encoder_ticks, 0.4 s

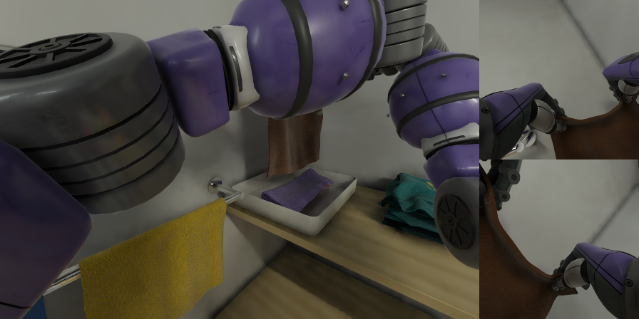R joints 117 16 -10 45 51 -52 -36, 761 -214 1461, 82 20 -53, 44 37 82, 0, tips 15 39 127, 25 50 126, 9 52 128, -10 43 56. L joints 144 -13 -85 53 22 -92 87, 632 -93 1461, 82 20 -53, -43 -37 -82, 0, tips 14 -38 126, 24 -52 126, 4 -50 126, -10 -43 56. Torso joints 461. Base. Head 0 15. Camera 166 0 1397, 97 0 -26, 0 -100 0
3382,2228,1940,2564,2627,1459,1636,0,15,39,127,25,50,126,9,52,128,-10,43,56,3685,1897,1079,2647,2295,997,3034,0,14,-38,126,24,-52,126,4,-50,126,-10,-43,56,461,0,0,2048,2048,2219

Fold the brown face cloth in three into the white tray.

3353,2221,1942,2577,2632,1474,1629,0,17,65,117,21,39,122,5,38,121,-10,42,56,3661,1925,1071,2701,2281,979,3056,0,17,-62,117,21,-43,122,5,-40,121,-10,-42,56,461,0,0,2048,2048,2220
